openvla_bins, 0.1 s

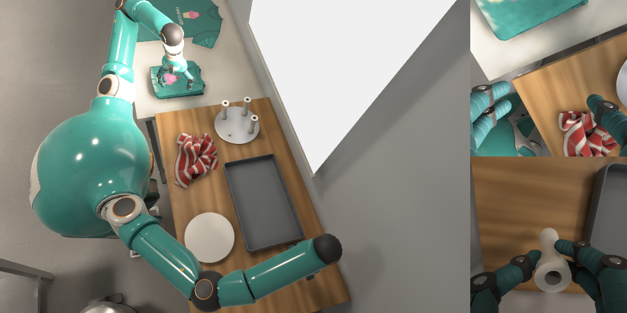R 194 328 901, -10 46 88, -39 -83 39, 12, tips 0 -15 144, 12 14 146, -12 14 146. L -231 -282 1144, -12 47 87, 98 21 2, 83, tips 0 51 146, 12 -49 147, -12 -50 147. Base. Camera 1059, 11 -47 -87

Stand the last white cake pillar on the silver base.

122 112 133 128 128 128 0 128 128 128 128 128 128 128 128 128 128 128 128 128 128 128 169 128 128 128 128 128 128 128 128 128 128 128 128
